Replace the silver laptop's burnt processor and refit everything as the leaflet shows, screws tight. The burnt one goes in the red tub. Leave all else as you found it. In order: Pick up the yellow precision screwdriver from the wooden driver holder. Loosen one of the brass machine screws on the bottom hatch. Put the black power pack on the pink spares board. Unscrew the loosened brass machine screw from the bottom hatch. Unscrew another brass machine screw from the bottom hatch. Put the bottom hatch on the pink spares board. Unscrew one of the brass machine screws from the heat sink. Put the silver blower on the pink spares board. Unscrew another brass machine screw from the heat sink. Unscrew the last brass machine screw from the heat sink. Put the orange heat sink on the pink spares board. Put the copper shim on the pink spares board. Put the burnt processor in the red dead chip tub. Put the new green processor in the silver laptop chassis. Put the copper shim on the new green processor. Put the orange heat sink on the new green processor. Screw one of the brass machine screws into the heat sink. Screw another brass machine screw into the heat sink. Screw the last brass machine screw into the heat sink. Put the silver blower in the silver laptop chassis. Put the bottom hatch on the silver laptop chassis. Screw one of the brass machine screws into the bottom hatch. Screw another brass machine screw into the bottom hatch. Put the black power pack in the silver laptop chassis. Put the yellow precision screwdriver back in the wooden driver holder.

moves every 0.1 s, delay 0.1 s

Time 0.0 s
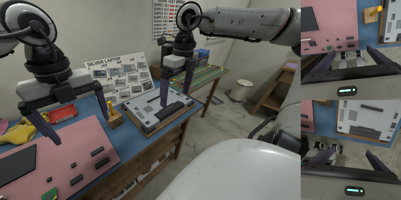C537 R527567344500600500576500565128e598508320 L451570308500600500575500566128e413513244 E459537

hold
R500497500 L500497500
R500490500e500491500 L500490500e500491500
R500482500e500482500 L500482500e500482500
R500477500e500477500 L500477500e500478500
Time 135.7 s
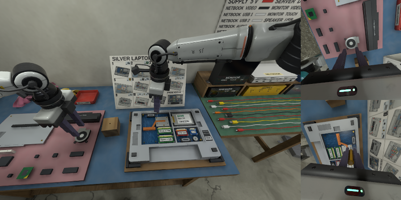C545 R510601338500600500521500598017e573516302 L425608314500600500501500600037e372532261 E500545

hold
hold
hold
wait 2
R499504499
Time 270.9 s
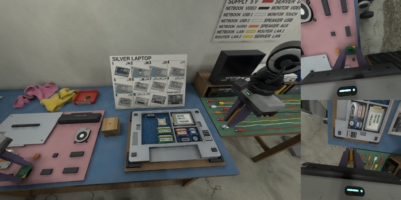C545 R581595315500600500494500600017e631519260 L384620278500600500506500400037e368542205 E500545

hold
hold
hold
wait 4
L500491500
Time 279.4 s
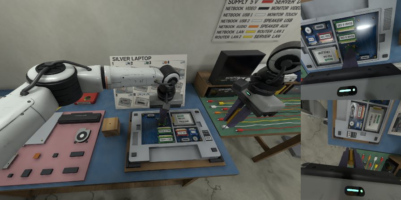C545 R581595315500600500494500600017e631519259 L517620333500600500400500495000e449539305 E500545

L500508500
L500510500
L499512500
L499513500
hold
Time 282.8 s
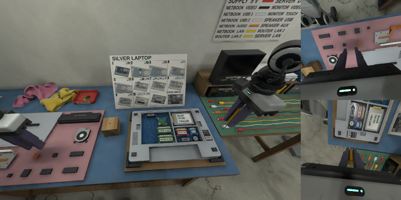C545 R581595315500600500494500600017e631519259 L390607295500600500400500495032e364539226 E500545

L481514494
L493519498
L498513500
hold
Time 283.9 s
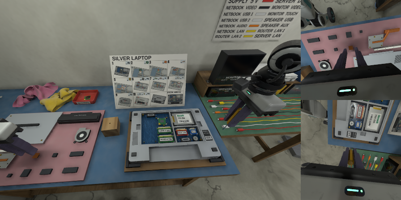C545 R581595315500600500494500600017e631520259 L383614293500600500400500494032e365540220 E500545

L500519501
L500516500
L500511500
L500507499
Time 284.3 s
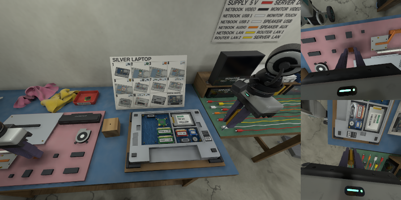C545 R581597315500600500494500600017e631520259 L383623293500600500400500493026e364539222 E500545

L500504500
hold
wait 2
L500499500500500500490
hold
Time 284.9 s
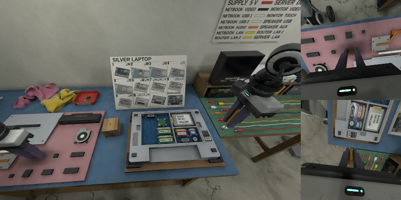C545 R581596315500600500494500600017e631520259 L383625293500600500400500493026e364539222 E500545

L500500500
hold
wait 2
L500499500500500500495
L500496500
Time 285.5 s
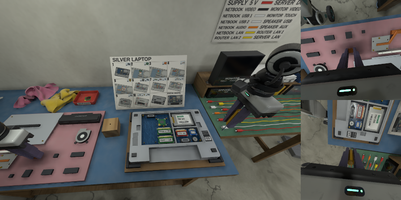C545 R581596315500600500494500600017e631520259 L383625293500600500400500493019e364539222 E500545

L500494500
L500494500
L500494500
L500494500
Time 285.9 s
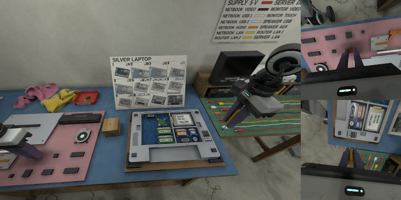C545 R581596315500600500494500600017e631520259 L383623293500600500400500493019e364539222 E500545

L500495500
hold
L500500500
hold
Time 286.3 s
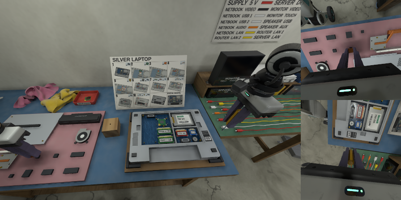C545 R581596315500600500494500600017e631520259 L383621293500600500400500493019e364539221 E500545

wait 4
L500490500
L500481500
L501478500
L504480501
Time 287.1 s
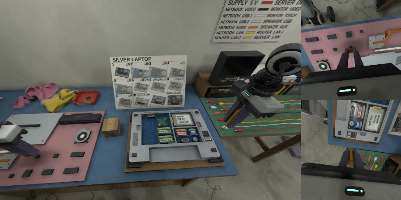C545 R581596315500600500494500600017e631520259 L383617293500600500400500493019e365539220 E500545

L510484503
L519489505
L535495511
L550499515
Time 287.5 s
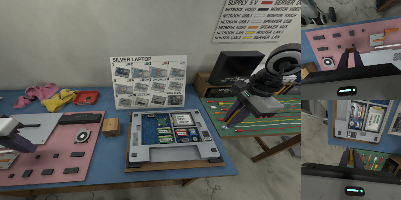C545 R581596315500600500494500600017e631520259 L387609294500600500400500493019e364539223 E500545

L558500518500500499500
L560500519
L561500518
L561500518e518491557
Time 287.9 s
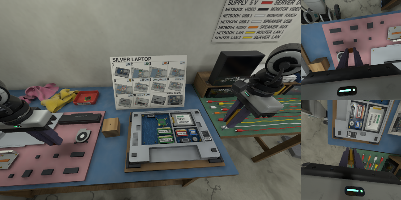C545 R581596315500600500494500600017e631520259 L411609302500600500400500493019e366537242 E500545

L561500518
L560499519
L560500518
L561500518
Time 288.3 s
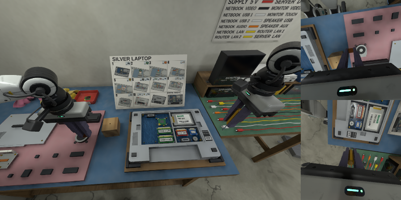C545 R581595315500600500494500600017e631519259 L438608309499600500400499493019e376532268 E500545

L561500519501501499500
L561500519
L561500519e553496538
L560500518e553498532
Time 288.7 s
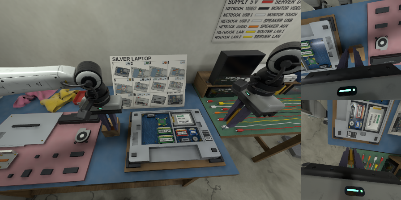C545 R581596315500600500494500600017e631519259 L464608317500600500400500493019e395532290 E500545

L560499519e556502527
L560500519e558503522
L560500519e558501516
L558500519e558504511
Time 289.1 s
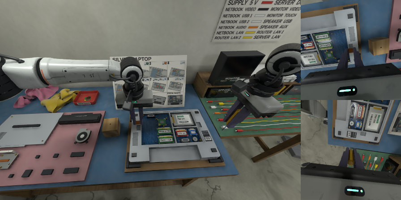C545 R581596315500600500494500600017e631520259 L491609325499600499400499493019e421533302 E500545

L550500517e552505506
L540501514501501499500
L525506510
L513512506
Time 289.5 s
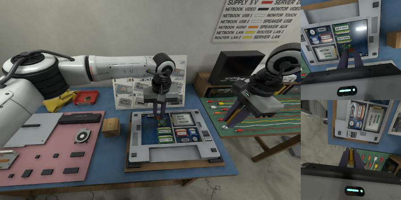C545 R581596315500600500494500600017e631520259 L513609332500600499400500494019e444534305 E500545

L504517504
L500519502
L499512501
hold
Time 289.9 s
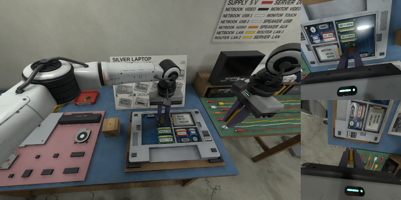C545 R581596315500600500494500600017e631520259 L517616333500600500400500494019e448538305 E500545

hold
L500500500
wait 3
L499501500
L499503500500500501500
L500504500
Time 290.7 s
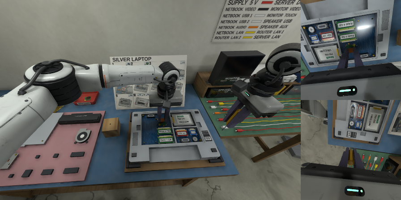C545 R581596315500600500494500600017e631520259 L517617333500600500400500494019e448539305 E500545

L500504500
L500504500
L500505500
L500505500
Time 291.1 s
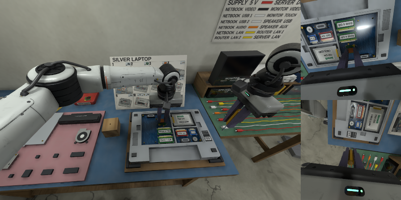C545 R581596315500600500494500600017e631520259 L517619334500600500400500494019e449540305 E500545

L500504500
L500503500
L500503500
hold
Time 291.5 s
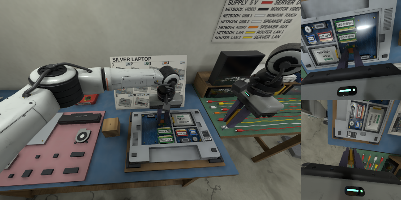C545 R581596315500600500494500600017e631520259 L517621333500600500400500494019e449541305 E500545

hold
L500500500500500500510
L500500500500500500507
hold
hold
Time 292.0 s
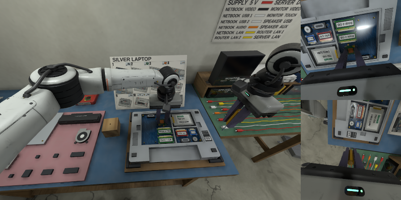C545 R581596315500600500494500600017e631520259 L517621333500600500400500494027e449541305 E500545

L500499500
L500494500
L500487500
L499478500
L496473498500501500506
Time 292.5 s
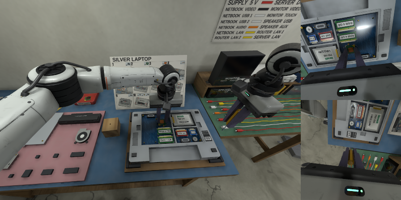C545 R581596315500600500494500600017e631520259 L517618334500600500400500494026e449539305 E500545

L484478495500504500500
L468487491499507500500
L454494486499511500500
L446498483500514500500
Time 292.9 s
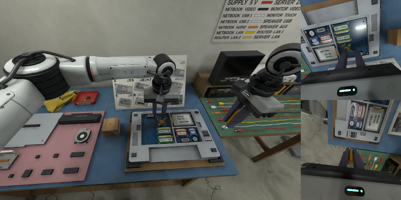C545 R581596315499600500494500600017e631520259 L510609331500600500400500500026e440534305 E500545

L442500482500515500500
L441500482499515501500
L441501481499515501500
L441501481499514501500
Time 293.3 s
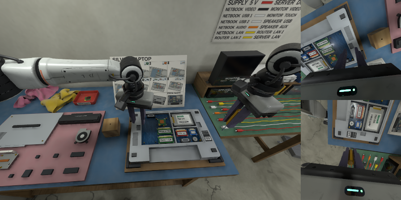C545 R581596315499600500494500600017e631520259 L485608324500600501402500522032e414533300 E500545

L441501482499514501500e450496469
L441501482499515501500
L441500482499515501500
L441500482499515501500
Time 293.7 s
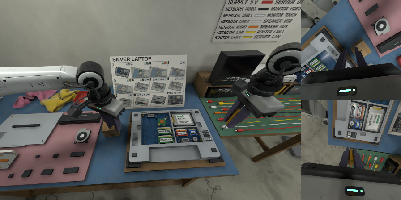C545 R581596315500600500494500600017e631520259 L463608317500600501408500540032e391532286 E500545

L441500482499515501500
L441500482499514501500
L441500482499514501500
L442500482500515501500
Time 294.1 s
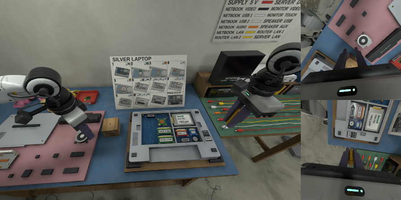C545 R581596315499600500494500600017e631520259 L434608308500600501421500561032e373534264 E500545

L442501482500515500500
L442501482499515500500
L442500481499515501500
L442500481499515501500
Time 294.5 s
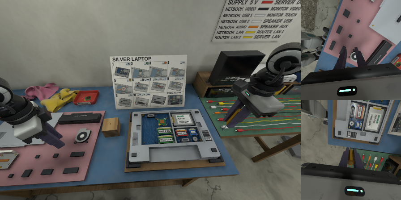C545 R581596315500600500494500600017e631520259 L409608300501600501437500577032e365537238 E500545

L442500482500514501500
L442500482500514501500e503506463
L442500482500515501500e505508469
L442500482500515501500
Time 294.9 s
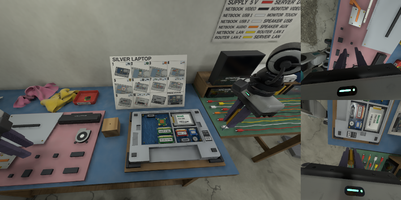C545 R581596315500600500494500600017e631520259 L383608292501600501455500589032e365539218 E500545

L442500483500515501500
L441500482499515501500
L443500483499515501500
L446501484500514501500e501502497
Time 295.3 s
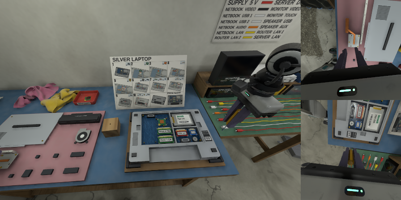C545 R581596315500600500494500600017e631520259 L357608284501600500476500597032e366541209 E500545

L457504487500511501500e500502500
L470509491500508501500e500502501
L484515496
L494519500
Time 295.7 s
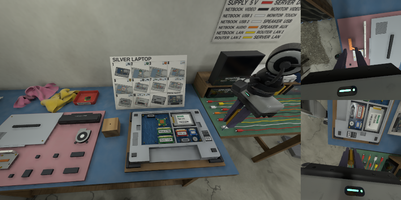C545 R581596315500600500494500600017e631520259 L339611278501600500493500600032e367541208 E500545

L499513500
L500504500500500501500
hold
hold
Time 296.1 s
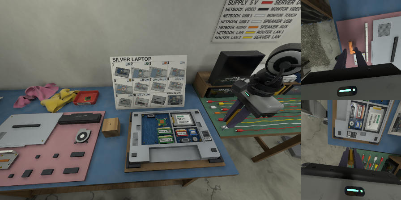C545 R581596315500600500494500600017e631520259 L337616277500600500494500600032e367541209 E500545

hold
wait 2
L500509501500500500494
L500517501
L500518501
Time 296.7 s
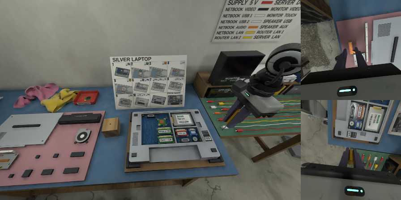C545 R581596315500600500494500600017e631520259 L337617277500600500493500600032e366541209 E500545

L500515500
L500512500
L500508501
L500504501
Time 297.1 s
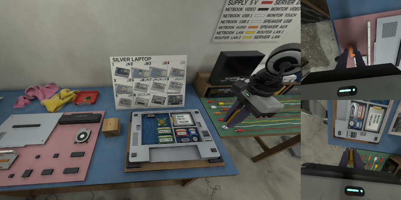C545 R581596315500600500494500600017e631520259 L337624278500600500493500600026e366541210 E500545

hold
hold
L500500499500500500474
hold
L500500500
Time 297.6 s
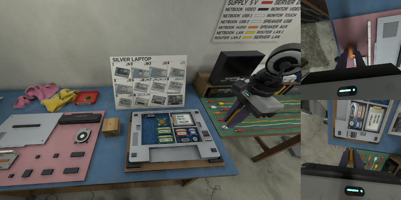C545 R581596315500600500494500600017e631520259 L337625278500600500493500600026e366541210 E500545

hold
hold
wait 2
L500498500
L500495500
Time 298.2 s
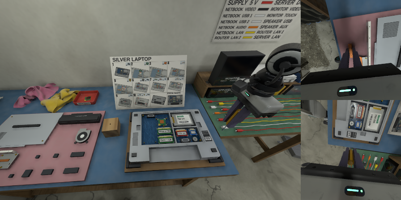C545 R581596315500600500494500600017e631520259 L337625278500600500494500600013e366541211 E500545

L500494500
L500495500
L500497500
hold
